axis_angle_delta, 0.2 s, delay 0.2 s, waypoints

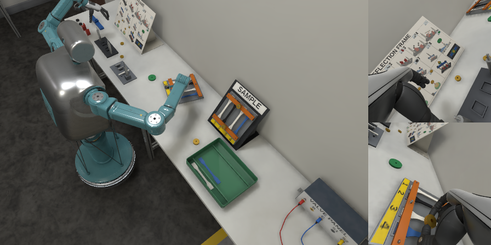R 561 -281 70, -1 0 -100, 65 76 -1, 11, tips 17 28 106, 18 64 108, 7 44 67. L 428 503 172, 0 0 -100, -94 33 0, 96, tips 15 12 123, 21 -106 124, 4 -106 125. Base. Camera -34 -1134 1281, 32 45 -83, 81 -59 0

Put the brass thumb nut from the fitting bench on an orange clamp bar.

right position: 11.6 1.5 -1.5; rotation: 0.13 -0.97 0.21 1.1; gripper: 0.0; thumb: 0.0 0.3 -0.1; index: 0.1 -0.5 -0.2; middle: 0.0 0.1 -0.4
left position: 0.0 0.0 0.0; rotation: -0.35 0.01 -0.94 0.5
base: 0.0 0.0 0.0
